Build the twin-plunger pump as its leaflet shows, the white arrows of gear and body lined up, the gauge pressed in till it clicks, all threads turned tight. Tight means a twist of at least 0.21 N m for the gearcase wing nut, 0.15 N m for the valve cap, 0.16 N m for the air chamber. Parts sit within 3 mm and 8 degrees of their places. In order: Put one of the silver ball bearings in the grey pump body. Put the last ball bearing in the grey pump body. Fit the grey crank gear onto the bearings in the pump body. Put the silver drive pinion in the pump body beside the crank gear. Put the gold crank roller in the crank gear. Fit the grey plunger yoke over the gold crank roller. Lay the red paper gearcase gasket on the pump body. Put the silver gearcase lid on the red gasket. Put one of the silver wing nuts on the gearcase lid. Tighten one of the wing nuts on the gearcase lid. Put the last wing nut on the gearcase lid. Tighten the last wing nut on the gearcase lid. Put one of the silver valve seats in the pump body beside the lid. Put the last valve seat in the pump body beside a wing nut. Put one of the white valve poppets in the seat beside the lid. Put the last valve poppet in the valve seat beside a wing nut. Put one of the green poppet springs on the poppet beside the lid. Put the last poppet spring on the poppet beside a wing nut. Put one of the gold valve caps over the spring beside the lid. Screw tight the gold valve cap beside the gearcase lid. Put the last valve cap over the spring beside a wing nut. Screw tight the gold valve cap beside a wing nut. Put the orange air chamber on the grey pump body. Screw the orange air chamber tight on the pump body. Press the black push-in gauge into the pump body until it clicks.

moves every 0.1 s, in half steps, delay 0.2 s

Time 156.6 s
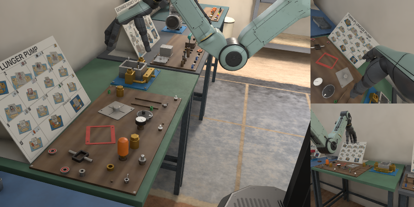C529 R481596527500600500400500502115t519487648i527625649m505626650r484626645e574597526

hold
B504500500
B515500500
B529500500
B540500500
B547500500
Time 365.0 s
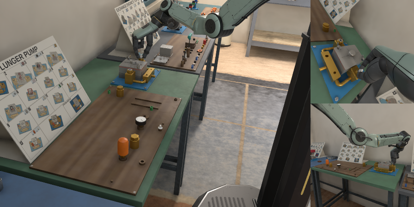C529 R490642634496600498403496476002t519542649i521572650m508553579r487550569e569585576

Rt500502500i500498500
Rt500499500i500501500m500500501r500499500
Rm500500501r500499500
Rt500499500i500501500
Rt500499500i500501500
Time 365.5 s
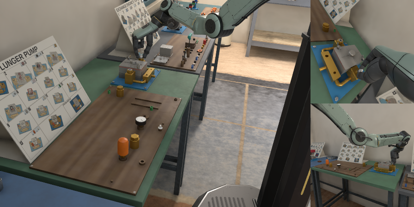C529 R490642634496600498403496476003t519541649i521573651m509553579r487550569e569585576

Rt500497500i499503500
Rt500494499i499506499m500500502r500500503
Rt500494500i499505500m500501504r500499506
Rt501497500i500502500m499499508r500499507
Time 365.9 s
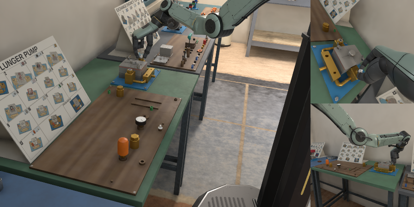C529 R490642634496600498403496476006t519539649i521575651m509553579r487550569e569585576

Rt500499500r500499506
Rr500500504
Rm500500503r500500503
hold
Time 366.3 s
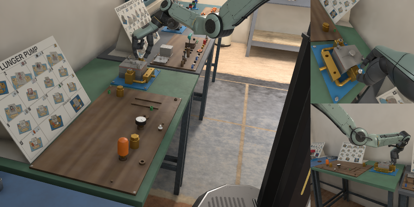C529 R490642634496600498403496476012t519534648i521578650m508552587r487548578e569585576

hold
R501484497
R500468496
R503456480
R506454459
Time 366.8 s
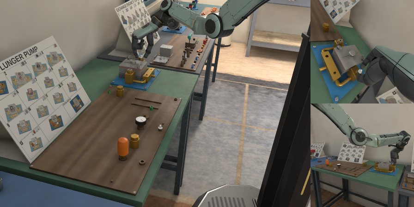C529 R490641634496600498403496476012t519534648i521578650m508552589r487548580e569585576

R511466432500494500500
R513484405499488498500
R518498389497484499500
R518508382497480499500
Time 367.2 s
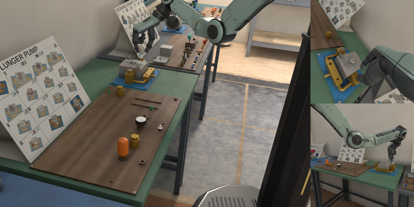C529 R492632622496600499404496474012t519534648i521578650m508552589r487548580e573593566

R519514380499476498500
R519514380499474498500
R521514379497474499500
R521514379497472499500
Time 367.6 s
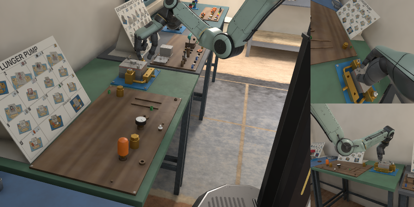C529 R496633597497600499409497459012t519534648i521578650m508552589r487548580e579601551

R519514380499470498500
R519514380499470498500
R519514380499470498500
R518514378499470498500
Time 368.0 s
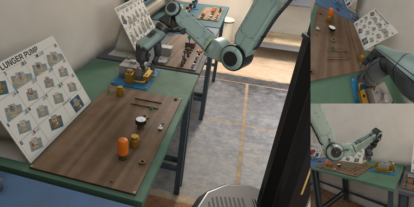C529 R500636571498600500419498441012t519534648i521578650m508552589r487548580e585606538

R518514378497470499500
R519514380497472499500
R519514380497474499500
R521512379497474499500
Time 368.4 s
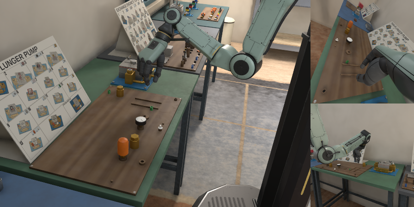C529 R504639545499600500434499425012t519534648i521578650m508552589r487548580e592609529

R521514379500476500500
R520514382500480500500
R519516390498484501500
R515518404496486501500
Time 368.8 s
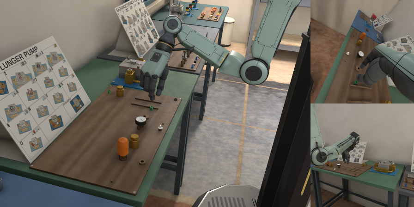C529 R508641522500600501447501415012t519534648i521578650m508552589r487548580e597610524

R513522422
R509526439
R505528462497500499500
R504528482
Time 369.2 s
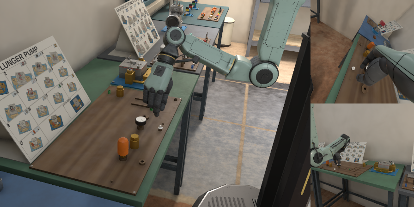C529 R512646499500600501455501410012t519534648i521578650m508552589r487548580e604610521

R502518495
hold
hold
hold
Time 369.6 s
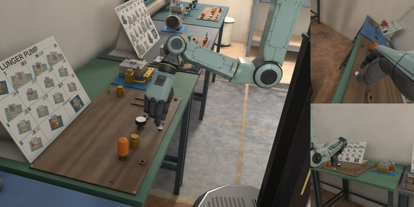C529 R512650496500600500455500410012t519534648i521578650m508552589r487548580e605610521

R500510500
R500522500
R500526500
R500526500
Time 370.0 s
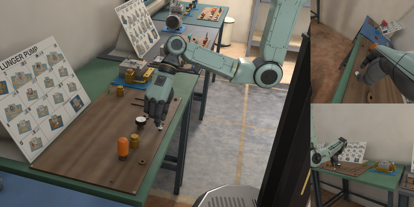C529 R512652496500600500456500410012t519534648i521578650m508552589r487548580e606610521

R500522500
R500516500499500503500
R500508500
hold
